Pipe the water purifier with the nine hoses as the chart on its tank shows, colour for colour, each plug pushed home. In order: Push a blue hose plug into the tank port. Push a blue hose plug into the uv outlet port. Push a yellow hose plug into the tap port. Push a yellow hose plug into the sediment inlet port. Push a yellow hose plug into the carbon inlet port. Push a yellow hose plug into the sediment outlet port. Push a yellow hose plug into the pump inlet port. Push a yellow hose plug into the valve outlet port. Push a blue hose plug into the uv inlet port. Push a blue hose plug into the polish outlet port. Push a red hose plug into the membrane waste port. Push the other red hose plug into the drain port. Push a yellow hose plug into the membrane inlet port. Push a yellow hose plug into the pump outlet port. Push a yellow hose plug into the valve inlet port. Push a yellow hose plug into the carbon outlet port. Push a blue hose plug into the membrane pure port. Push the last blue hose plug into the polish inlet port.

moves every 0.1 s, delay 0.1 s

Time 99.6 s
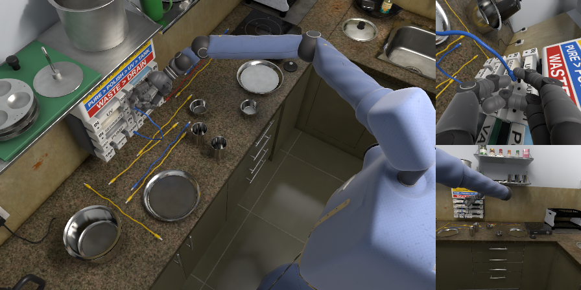C557 R414796492426543448447415506000t500494667i515518678m485475619e589754529

R495498505501500501500
R496498501
R497500499
R497499498
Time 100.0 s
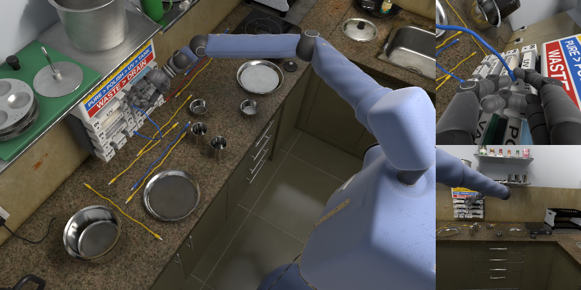C557 R412796494425542449448415505000t500494667i515518678m485475619e588753529

R497499499
R498499499
R499499500
hold
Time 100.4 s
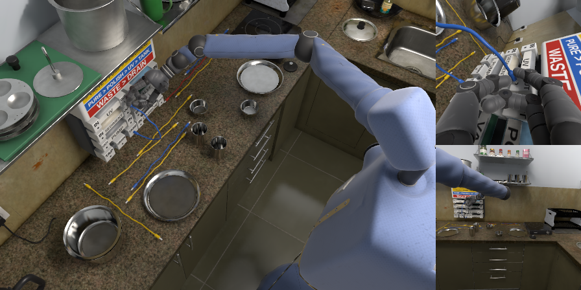C557 R411796494425542449448415505000t500494667i515518678m485475619e587753529

hold
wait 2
R499498499500501501500
R498498500501502501500
R497498500501503502500
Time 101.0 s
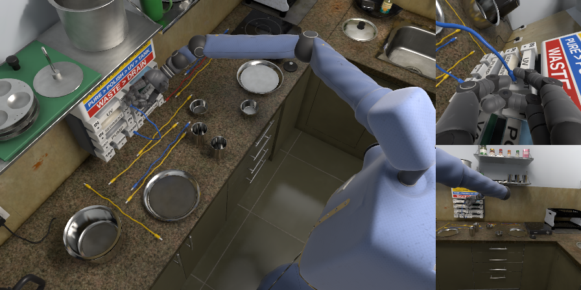C557 R410796495424542450449414506000t500494667i515518678m485475619e587754529

R497498501501503502500
R497499501501502502500
R496498502
hold
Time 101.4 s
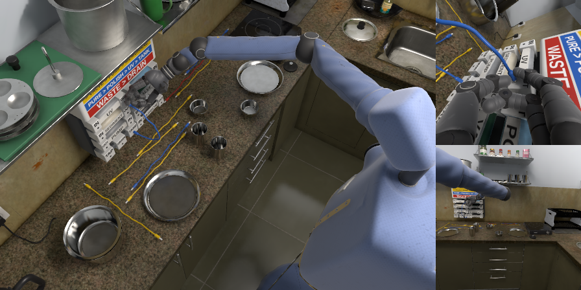C557 R409796495422541452451413506000t500494667i515518677m485475619e587755529

hold
hold
Rt500481504i500510500m500499500
Rt500485501i500514500
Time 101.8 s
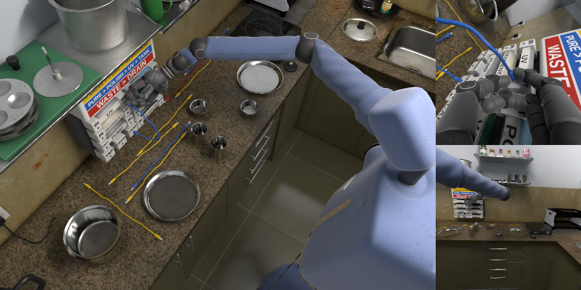C557 R409796496422540452451413506000t500492667i515517677m485475619e587755528

Rt500487499
Rt500495500i500507501
Rt500501501i500498500
Rt500503502i500495501
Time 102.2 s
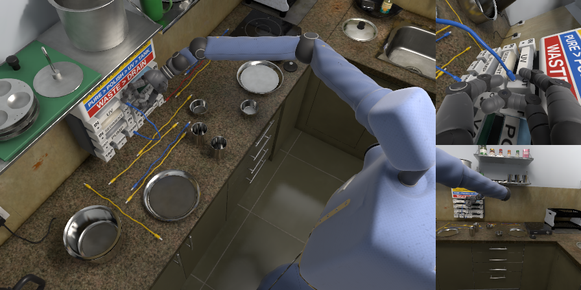C557 R409796496422540453451413506000t500479668i515529678m485474619e587755529

Ri500495500m500501500
Rm500502501
hold
Ri500499500m500502502
Rm500502502
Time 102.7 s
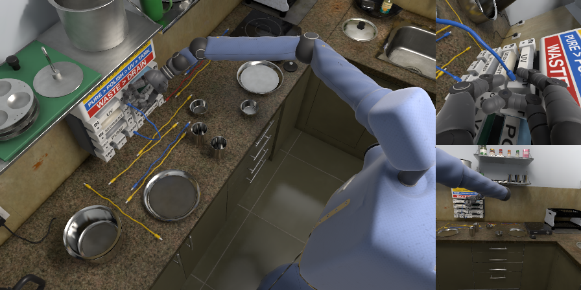C557 R409796496421540453452413506000t500482669i515524678m485475619e588755529

hold
R500499498500500500500m500501502
R501499496501504502500m500500501
R504499493502508505500m500498501
R508498489504513509500m500498499
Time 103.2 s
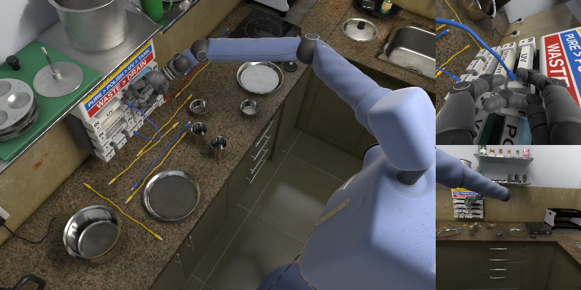C557 R409796495418538459455411507000t500482669i515524678m485475621e591758529

R510498487504515512500
R509498489503513512500e524525499
R506498492502510509500m500500499
R502498495501505505500
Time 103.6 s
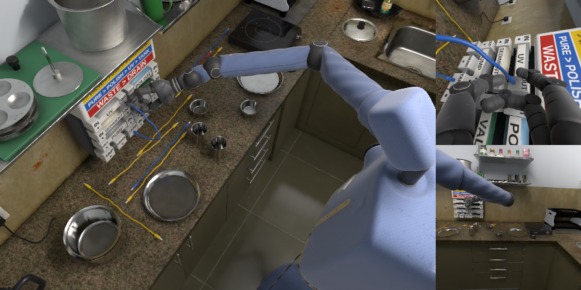C557 R413795492407527476470405510000t500482669i515524678m485474620e601767529

hold
hold
hold
Rt500513499i500488500
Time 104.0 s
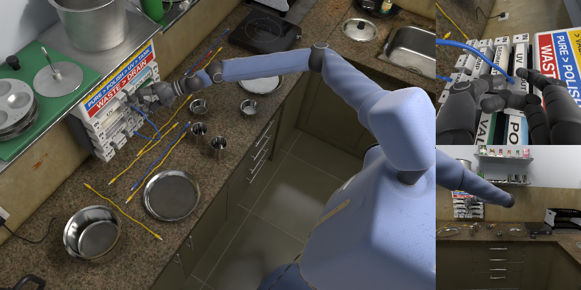C557 R412796492406526477471405510000t500482669i515524678m485474619e602768529

Rt500516498i500479493
Rt500513499i500478492
Rt500506499i500484492
R500498499
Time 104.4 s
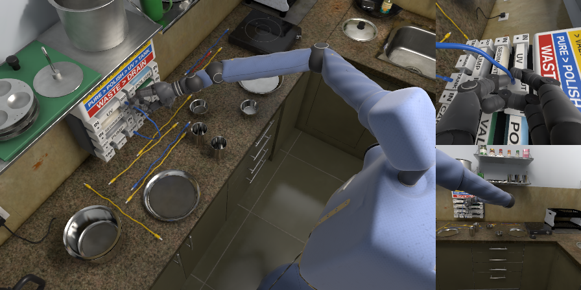C557 R413796492406526477471405510000t500493670i515510675m485474619e602768529

hold
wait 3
R496498502
R491499505
R488499506t500505498
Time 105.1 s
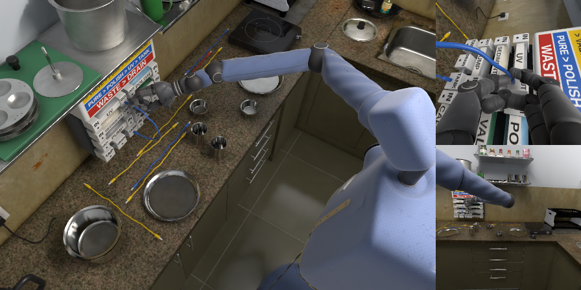C557 R412796492406526477471405510000t500493669i515508674m485474619e600768529

R487499507t500510493
R488499507t500513492i500486493
R489498505t500515491i500481490
R490498506t500519489
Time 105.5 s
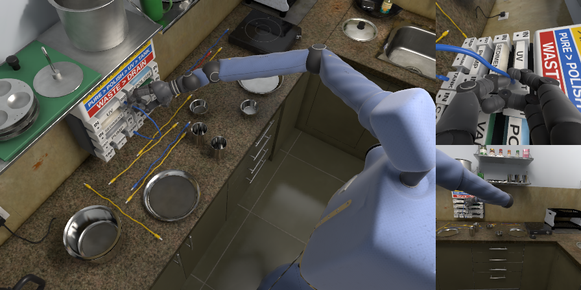C557 R409796493406526476471405510000t500493668i515506671m485474619e598769528

R492497505t500523487i500482491
R497497503t500525485
R502496500t500525485
R505495498
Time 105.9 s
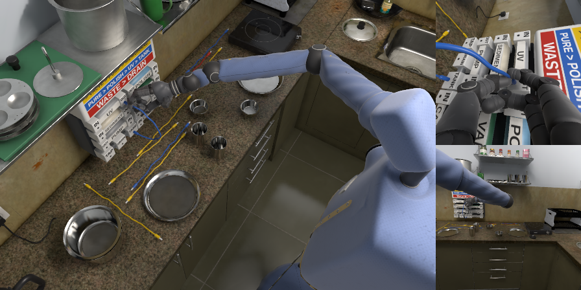C557 R410797493406526477471405510000t500497667i515506671m485474619e599769528

R506493497t500501501i500489497
Rt500502499i500490497
Rt500503497i500492497
Rt500506495
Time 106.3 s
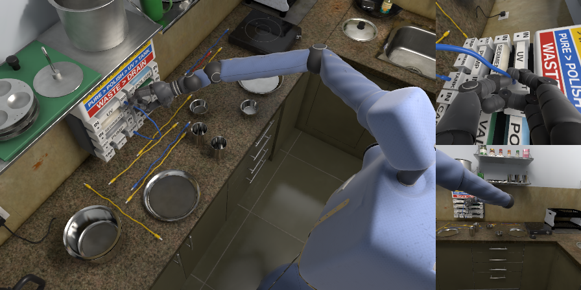C557 R411796493406526477471405510000t500495668i515504673m485474619e600769528

Rt500507494
Rt500498497i500512506
Rt500492499i500518505
Rt500488499
Rt500496501i500516502
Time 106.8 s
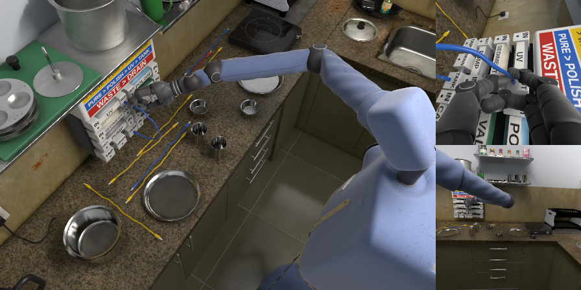C557 R411796493406526477471405510000t500489667i515515677m485474619e601769528

Rt500502502i500511501
Rt500505502
hold
Rt500501501
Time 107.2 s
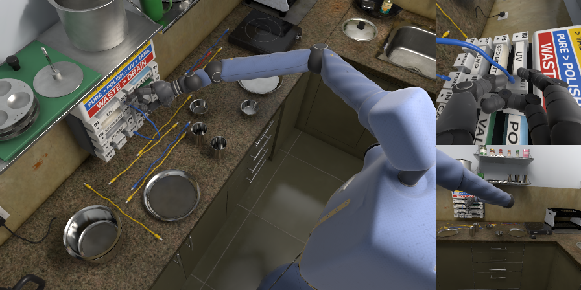C557 R411796493406526477471405510000t500489669i515528678m485474619e601769528

hold
hold
Rt500501500
R501498498
R505498500
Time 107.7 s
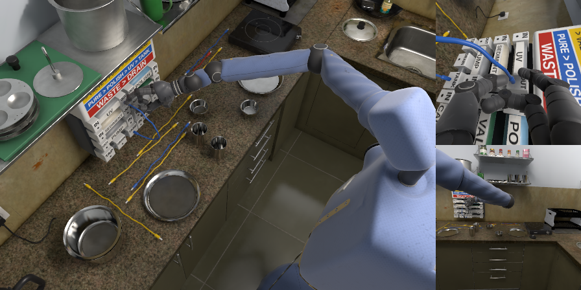C557 R412796493406526477471405510000t500490669i515528678m485474619e601769528

R511496503e510495504
R521491504
R531487504
R543490506
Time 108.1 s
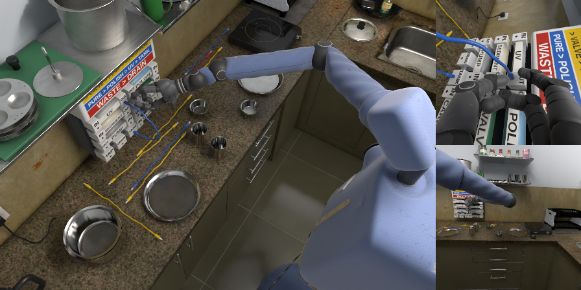C557 R420793495406526478472405510000t500490669i515528678m485474619e609766531

R550493507500500500500
R553496503501500499500e549490508
R548498493502500498500e542488506
R533506473505499495500e521492503
